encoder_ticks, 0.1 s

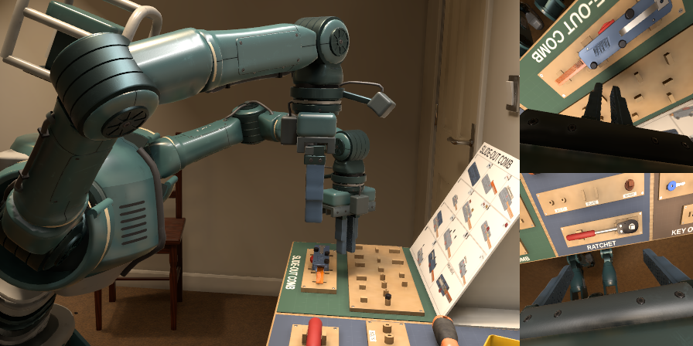R joints 144 39 -117 95 -50 98 -132, 414 -201 251, 0 0 -100, 0 -100 0, 110. L joints 112 44 -109 95 105 -85 -4, 489 221 65, 0 0 -100, 79 62 0, 14. Torso joints 256. Base. Camera 403 -1007 432, -7 98 -18, 100 8 2
3682,2496,719,3125,1478,3162,549,110,3325,2544,803,3124,3248,1080,1998,14,256,0,0,2048

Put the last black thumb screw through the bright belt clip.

3682,2495,719,3124,1478,3162,549,110,3320,2425,794,3037,3281,1100,2264,14,255,0,0,2048
